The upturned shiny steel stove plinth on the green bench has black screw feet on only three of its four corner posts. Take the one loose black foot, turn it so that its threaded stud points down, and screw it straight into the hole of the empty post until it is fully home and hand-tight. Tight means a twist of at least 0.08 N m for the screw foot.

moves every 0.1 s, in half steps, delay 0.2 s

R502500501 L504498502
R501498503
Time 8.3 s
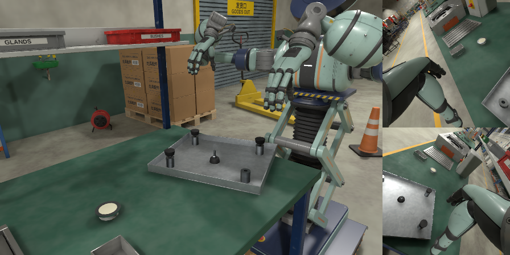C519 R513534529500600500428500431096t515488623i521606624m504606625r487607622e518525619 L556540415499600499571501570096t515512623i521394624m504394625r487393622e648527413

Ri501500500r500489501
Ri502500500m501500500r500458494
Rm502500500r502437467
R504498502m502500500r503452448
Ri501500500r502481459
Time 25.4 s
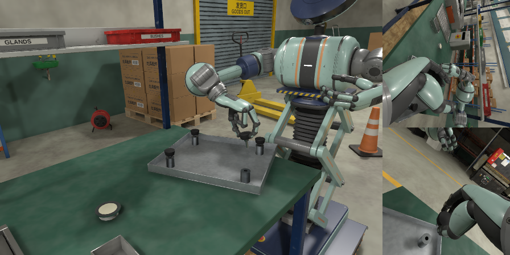C519 R540574440515598491579483441029t516524624i524568625m506569625r490543556e519545536 L599535436433474569571449549043t515482624i524424626m506424626r490460566e731545433

R503530499507496514500
R503518503
R503506503501498503500
hold
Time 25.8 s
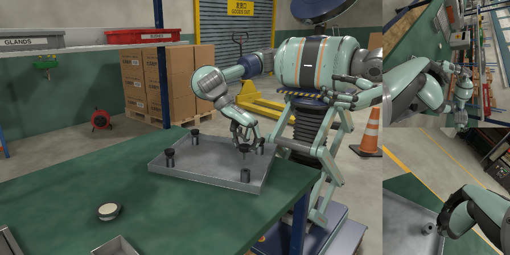C519 R539583437500600500584500446030t515524624i524568625m506569625r490543556e523544529 L599535436433474569571449549043t515482624i524424626m506424626r490460566e731545433

hold
hold
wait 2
L514496504
hold
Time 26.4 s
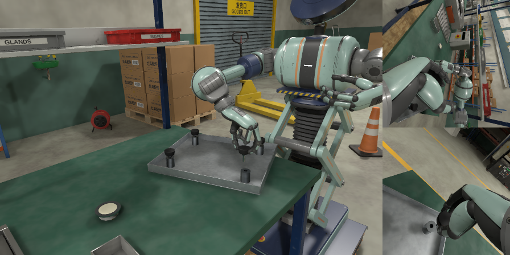C519 R539584437500600500584500446030t515524624i524568625m506569625r490543556e523544529 L599535436433474569571449549043t515482624i524424626m506424626r490460566e731545433

hold
hold
R505508504
R506518505
R508524506
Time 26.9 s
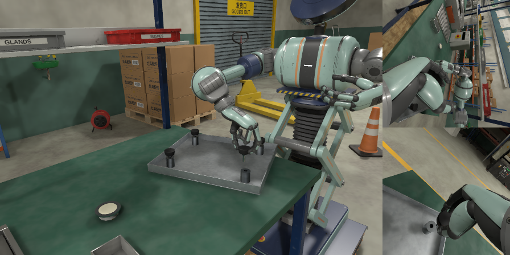C519 R539584437500600500584500446030t515524624i524568625m506569625r490543556e523544529 L599535436433474569571449549043t515482624i524424626m506424626r490460566e731546433

R508524506e509508489
R506520505
R504514506
hold
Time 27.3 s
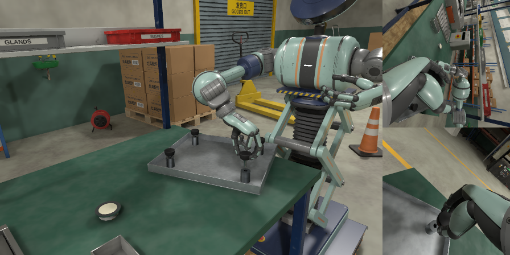C519 R540590438500600500584500446030t515524624i524568625m506569625r490543556e523546530 L599535436433474569571449549043t515482624i524424626m506424626r490460566e731546433

R503502503
Rt500520494i498489497m501490497
hold
hold
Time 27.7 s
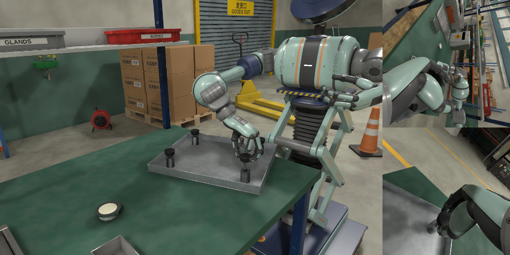C519 R540591438500600500584500446030t515524624i524568625m506569625r490543556e523547531 L599535436433474569571449549043t515482624i524424626m506424626r490460566e731546433

R504500502
R504504500
R504506500
R503504499
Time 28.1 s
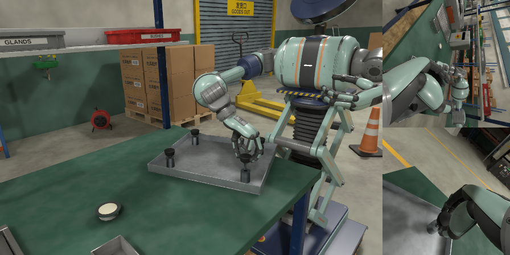C519 R541592438500600500584500446030t514524624i524568625m507570625r490543556e523548530 L599535436433474569571449549043t515482624i524424626m506424626r490460566e731546433

R503504499
R504504500t503520494i499490497
R504504502
R503504503
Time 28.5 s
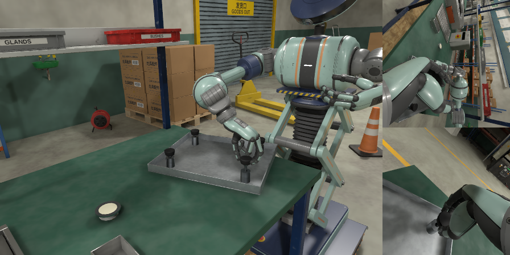C519 R541593437500600500584500446030t514524624i524568625m507570625r490543556e524548530 L599535436433474569571449549043t515482624i524424626m506424626r490460566e731546433

hold
hold
hold
R503504503
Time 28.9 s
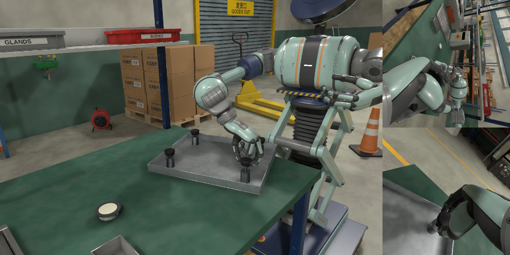C519 R541594437500600500584500446030t515524624i524568625m507570625r490543556e524549530 L599535436433474569571449549043t515482624i524424626m506424626r490460566e731546433

R502510505
R502514505
R501512503
R503508503
R503506503
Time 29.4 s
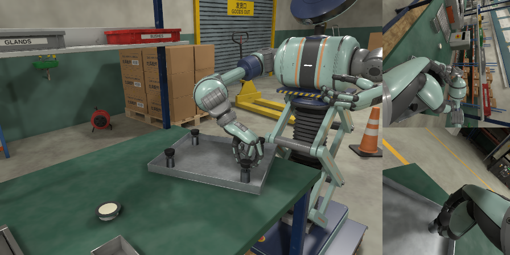C519 R541596438500600500584500446030t515524624i524568625m507570625r490543556e524550530 L599535436433474569571449549043t515482624i524424626m506424626r490460566e731546433

hold
hold
hold
R503502503500518500500
R503500503500536500500t503521495m499490497
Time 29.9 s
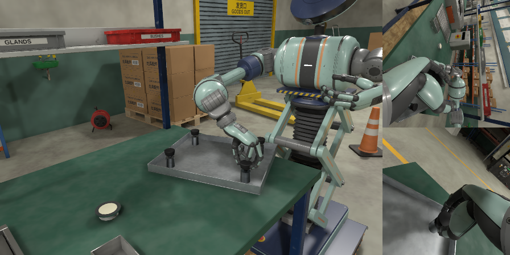C519 R541597437500600500584500446029t515524624i524568625m507569625r490543556e524550530 L599535436433474569571449549043t515482624i524424626m506424626r490460566e731546433

R503500503500554500500
R503500503502568501500
R503500503500576500500e481494531
R503500503500574500500
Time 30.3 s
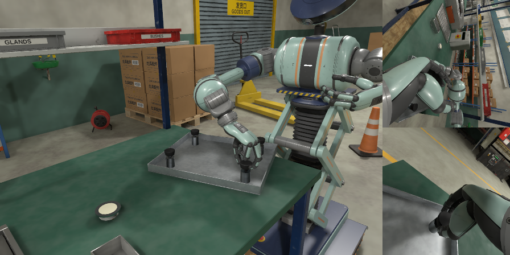C519 R541597437500600500565500424029t515524624i524568625m506569625r490543556e520551538 L599535436433474569571449549043t515482624i524424626m506424626r490460566e731546433

R503502503500572500500e496502509
R503502503500572500500
R503502503500576500500
R503502503500578500500
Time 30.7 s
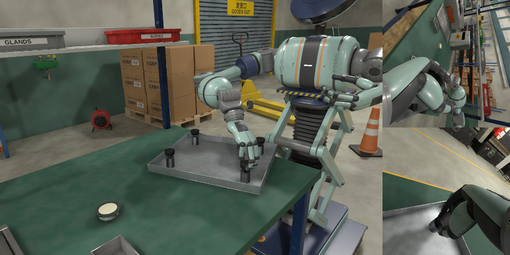C519 R541597437499600500517500401029t515524624i524568625m506569625r490543556e517549542 L599535436433474569571449549043t515482624i524424626m506424626r490460566e731546433

R503502503500582500500
R503504503501592498500
R501504503500604500500
R500504504502610501500e555514422
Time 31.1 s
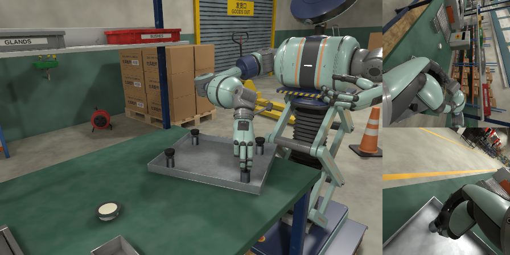C519 R541597437500600500460500408029t516525624i524569625m506570625r490543556e520551537 L599535436433474569571449549043t515482624i524424626m506424626r490460566e731546433

R501502503502610501500
R501502503502612501500
R502504505502612501500e576486416
R502504505502614501500e576452416
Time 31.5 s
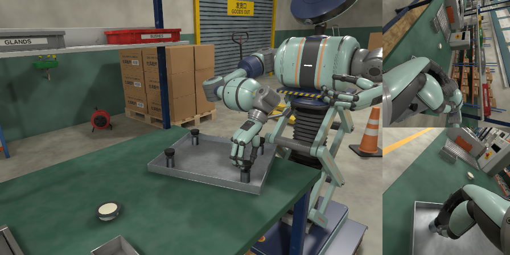C519 R541597437500600500411500455029t516524624i524568625m506569625r490543556e528553525 L599535436433474569571449549043t515482624i524424626m506424626r490460566e731546433

R502504505502610501500e578438421
R502504505502600501500e582448432
R503502508500586500500e580474446
R503500508500556500500
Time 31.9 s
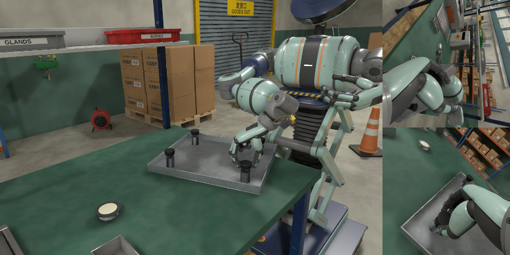C519 R541597437500600500406500533029t517524624i524568625m506569625r490543556e543545509 L599535436433474569571449549043t515482624i524424626m506424626r490460566e731545433

R503502508501524498500
hold
hold
R505502509503506499500t500517496i498491498m500492497e523494488
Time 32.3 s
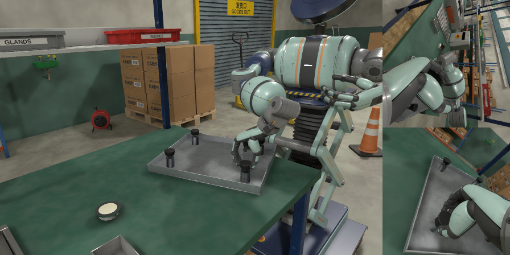C519 R541597437499600499427500569029t516524624i524568625m506569625r490543556e552541503 L599535436433474569571449549043t515482624i524424626m506424626r490460566e731545433

R505502509503510499500t500507499i499496499m500496499
R503502508500508500500t499500500i500501500m500501500
R504502506500500500500
R504502506501484498500t500500499i500501500m500501500
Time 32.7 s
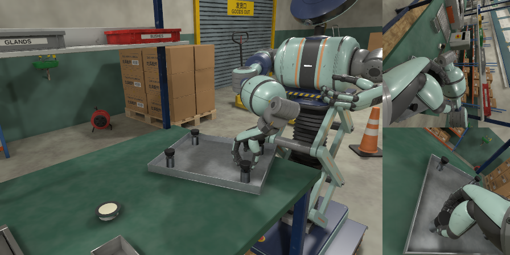C519 R541597437499600500431499572030t517523624i524568625m506569625r490543556e553540502 L599535436433474569571449549043t515482624i524424626m506424626r490460566e731546433

R503500503501466498500t500500499i500501500m500501500
R501498503500442500500t500498500i500502500m500503500
R501496503500424500500t499494500i500506500m500507500r500499502
R500498504500410500500i500506500r500499505e439484542
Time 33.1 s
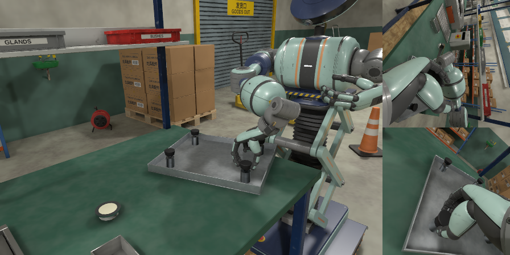C519 R541597437500600500420499559033t517522624i524570625m506571625r490543556e548540505 L599535436433474569571449549043t515482624i524424626m506424626r490460566e731546433

R500498504498400499500t499496500r500499505
R503498503498394499500r500499506
R505502504500394500500r500499505e436488563
R503498503500392500500r500499504
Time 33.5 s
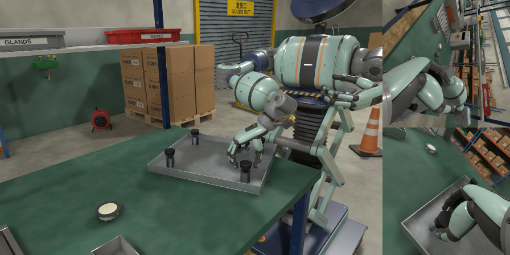C519 R540597437499600500400499495045t516517624i524577625m506577625r490542561e532535517 L599535436433474569571449549043t515482624i524424626m506424626r490460566e731545433

R501496503501392498500e444490569
R501494503501396498500
R501496503500404500500e468500551
R502494501498412499500e476492538
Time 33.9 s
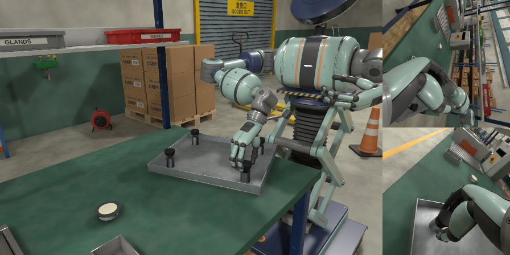C519 R541598437499600500433500425046t515516624i524577625m506577625r490540566e520532532 L599535436433474569571449549043t515482624i524424626m506424626r490460566e731547433

R502498501499424497500
R502500501499434497500
R500498500498440499500
R500496500498442499500
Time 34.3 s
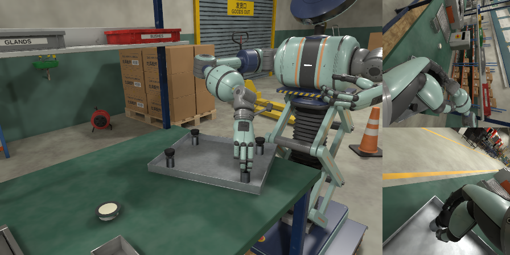C519 R541597437499600500489500401046t515516624i524577625m506577625r490540566e516530539 L599535436433474569571449549043t515482624i524424626m506424626r490460566e731545433

R502496501500442500500
R504498502500442500500
R505500502500440500500e517558477
R503498503499432502500e527576464
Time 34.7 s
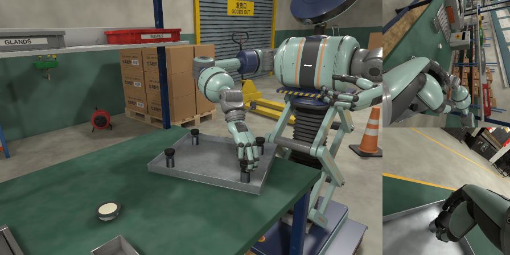C519 R541597437500600500531500405046t515516624i524577625m506577625r490540566e516534540 L599535436433474569571449549043t515482624i524424626m506424626r490460566e731545433

R501498503499424502500e543582445
R503500503500428500500e553570436
R505500504500454500500
hold
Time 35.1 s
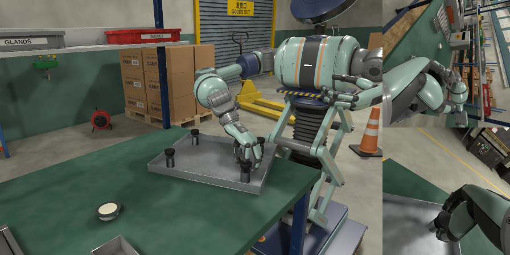C519 R541597437500600500568500427046t515516624i524577625m506577625r490540566e520545535 L599535436433474569571449549043t515482624i524424626m506424626r490460566e731545433

hold
hold
hold
hold
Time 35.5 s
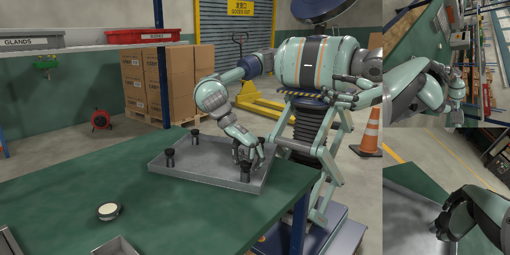C519 R541597437500600500581500442046t515516624i524577625m506577625r490540566e523549531 L599535436433474569571449549043t515482624i524424626m506424626r490460566e731545433

hold
R501498503
hold
R501498503
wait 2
R503498503500496500500t500504500i499497500m500496500
R503498503500490500500t500505500i499495500m500495500
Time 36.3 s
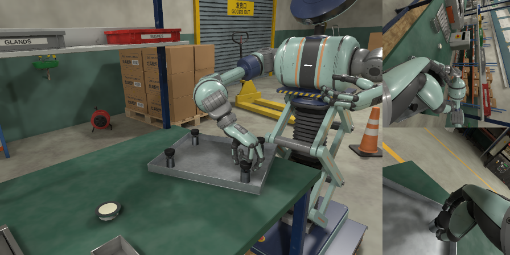C519 R541598437500600500581500442046t515516624i524577625m506577625r490540566e523549531 L599535436433474569571449549043t515482624i524424626m506424626r490460566e731545433

Rm500495500
R504496502499496502500t499504500i500496500m500495500
Ri500496500m500495500
Rt500503500i500496500m500495500
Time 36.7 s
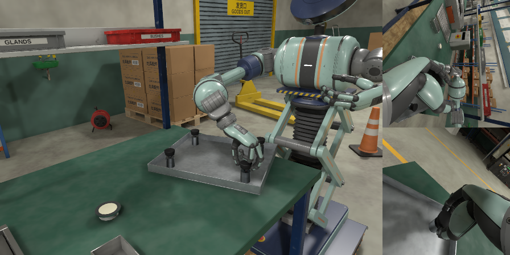C519 R541598437500600500584500446036t516520624i523572625m506572625r490540566e524549530 L599535436433474569571449549043t515482624i524424626m506424626r490460566e731545433

R503498503t500498500i500496500m500495500
Rt500501500i501500500m500499499
R501498503500510500500t501514498i500496499m500495498r500500499
R500498504500526500500t502525494i499491498m500490496r500500497
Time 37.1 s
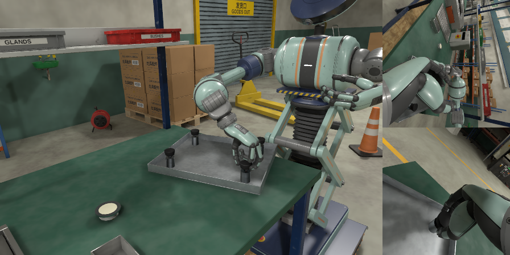C519 R541597437499600500584501446033t515520624i524568625m506568626r490540566e524549530 L599535436433474569571449549043t515482624i524424626m506424626r490460566e731545433

R501498503500546500500t502529491i498488497m500487495
R503498503500562500500i498488496r500500497
R503498503498570499500t502528491i498486496m499484494r500500497
R504498502498574499500t503528491
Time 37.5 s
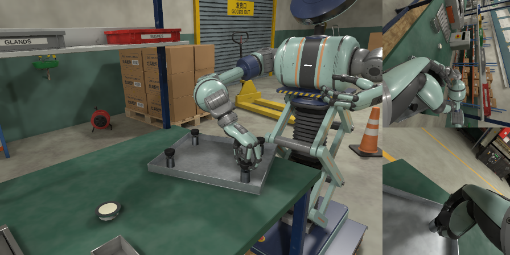C519 R541598437499600500564501423029t515524624i524568625m506568625r490540562e520550536 L599535436433474569571449549043t515482624i524424626m506424626r490460566e731545433

R502498501500572500500r500500497
R501498503501572498500
R501500503501574498500m500485494r500501497
R501500503500576500500
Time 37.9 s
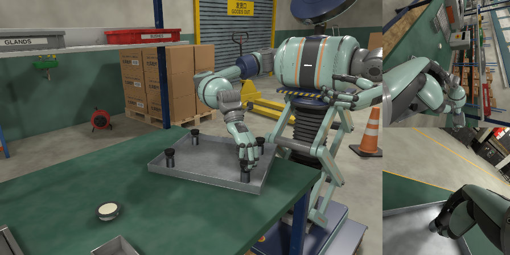C519 R540597437499600500517500401029t515524624i524568625m505568625r490541559e517547542 L599535436433474569571449549043t515482624i524424626m506424626r490460566e731545433

R501500503500576500500
R501500503500584500500r500501499
R501500503500596500500
R501500503500606500500
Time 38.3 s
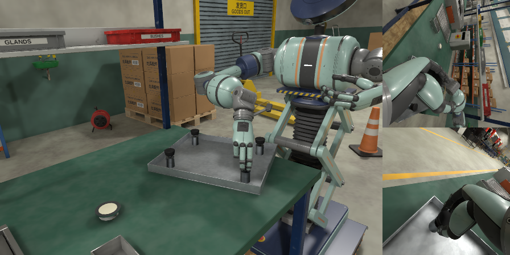C519 R540597437500600500461500408029t516524624i524568625m506568625r490542557e519548538 L599535436433474569571449549043t515482624i524424626m506424626r490460566e731545433

R501500503500610500500
R499500502500610500500
R499500502500610500500e577506414
R501502503502610501500e578480415
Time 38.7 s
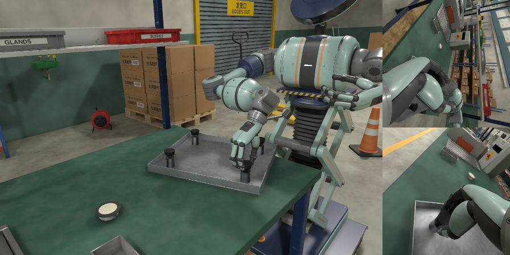C519 R540597437500600499407500463029t516524624i524567625m506567625r490542556e530552524 L599535436433474569571449549043t515482624i524424626m506424626r490460566e731545433

R501502503502612501500e580452416
R501502503500606500500e581444425
R502502505500592500500e581458438
R502500505500574500500e578476450
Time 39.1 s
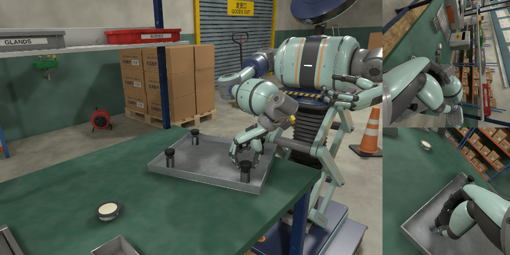C519 R540597437499600500408499540028t515524624i524567625m506567625r490542556e544544508 L599535436433474569571449549043t515482624i524424626m506424626r490460566e731545433

R502500505500542500500
hold
hold
hold
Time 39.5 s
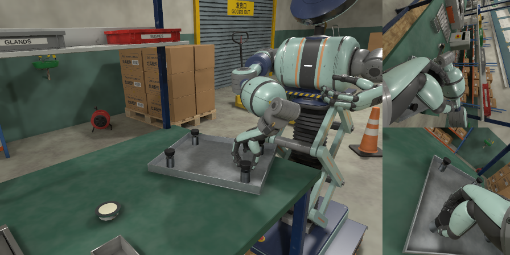C519 R540597437499600501428499569029t515524624i524567625m506567625r490542556e553541502 L599535436433474569571449549043t515482624i524424626m506424626r490460566e731545433

R502500505498506499500t502520495i499490498m500490497
R504500506500512500500t500506499i500497499m500497499
Rt500499500i500501500m500500499
R502500505501500498500m500501500
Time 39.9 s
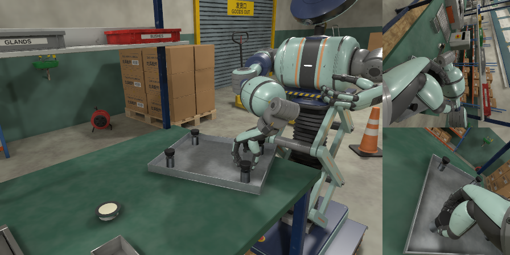C519 R540597437499600500430499572030t515523624i524567625m506568625r490542556e553541502 L599535436433474569571449549043t515482624i524424626m506424626r490460566e731545433

R502500505499484497500i500501500
R503500503498466499500t500499500i500501500m500501500
R501498503499442502500t500497500i500503500m500503500
R501498503499424502500t500494500i499507500m500507500r500499503e448488531
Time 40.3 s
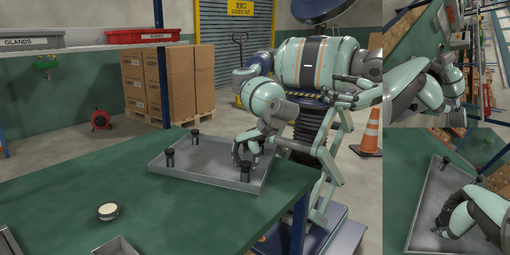C519 R540598437500600500423500564033t515521624i524570625m506570625r490542556e550541504 L599535436433474569571449549043t515482624i524424626m506424626r490460566e731545433

R500498504500410500500m500507500r500499505
R500498504500400500500t500497500i500504500r500498506
R503498503500396500500r500499506e434486558
R503498503500394500500
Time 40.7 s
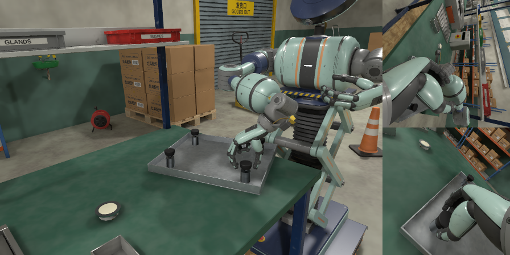C519 R540598437499600500400499505046t515516624i523576625m506577625r490541561e536537514 L599535436433474569571449549043t515482624i524424626m506424626r490460566e731545433

R503496503501392498500r500500503e441488566
R503496503501392498500
R503496503498396499500e454496562
R503502503498404499500t500501500
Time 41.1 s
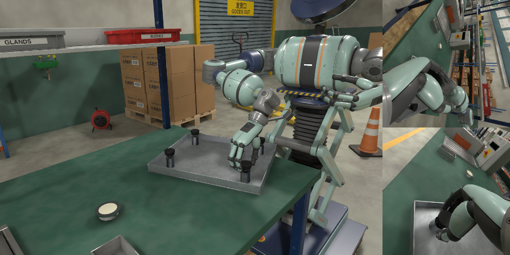C519 R540597437499600500420500440046t515516624i524577625m506578625r490540566e525534525 L599535436433474569571449549043t515482624i524424626m506424626r490460566e731545433

R502498501500412500500e477490536
R500492500498424499500
R499496502499434497500
R501500503501440498500
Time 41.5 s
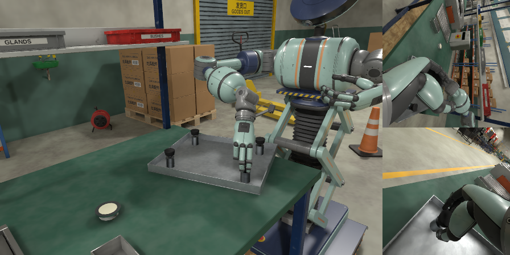C519 R541597437499600500483500402046t515516624i524577625m506578625r490540566e517530539 L599535436433474569571449549043t515482624i524424626m506424626r490460566e731545433

R500496500500442500500
R502498501500442500500
R504498502498440499500
R505498502497440501500e516562479
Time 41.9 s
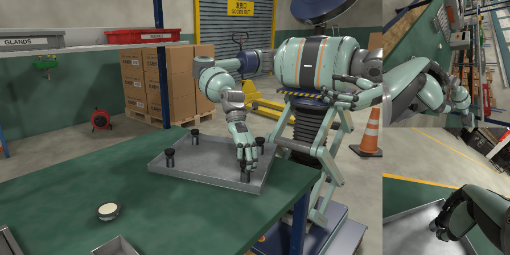C519 R540598437500600500526501403046t515516624i524577625m506578625r490540566e516533540 L599535436433474569571449549043t515482624i524424626m506424626r490460566e731545433

R503498503499434502500e528576462
R503498503501426503500e544580447
R503500503500426500500e553564436
R505500504500454500500
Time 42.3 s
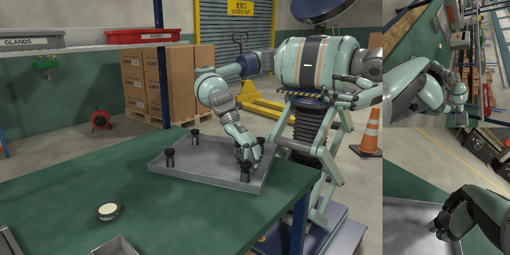C519 R540597437499600500568500426046t515516624i524577625m506578625r490540566e520546535 L599535436433474569571449549043t515482624i524424626m506424626r490460566e731545433

hold
R500496504499498502500
hold
R501498503
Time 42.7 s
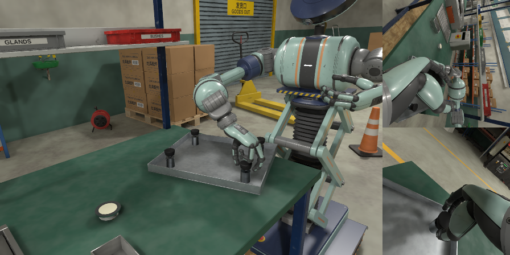C519 R541598437500600500581500442046t515516624i524577625m506578625r490540566e523549531 L599535436433474569571449549043t515482624i524424626m506424626r490460566e731545433

Rt500502500i500498500m501498500
R502498501499494502500t500505500i500495500m501495500
R501498503499490502500t500505500i500495500m500495500
R503498503500492500500t500505500i500495500m500495500
